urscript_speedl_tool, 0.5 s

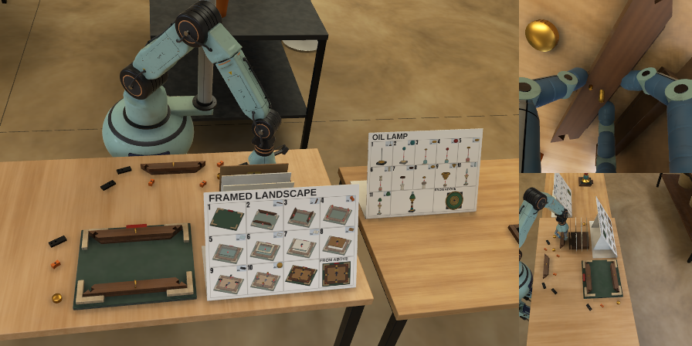R 98 1200 1267, 0 100 -1, 12 -1 -99, 35, tips 0 -28 146, 20 13 144, -20 13 144. Base. Camera 1221, 5 67 74, 100 -8 0

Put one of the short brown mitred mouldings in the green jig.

speedl(in_tool([-0.007, -0.001, -0.037, -0.01, 0.01, 0.01]), a=5)
rq_move(221)
set_thumb([0.000, 0.003, 0.000])
set_index([0.001, -0.002, 0.000])
set_middle([-0.002, -0.002, 0.000])
set_base([0.000, 0.000, 0.000])
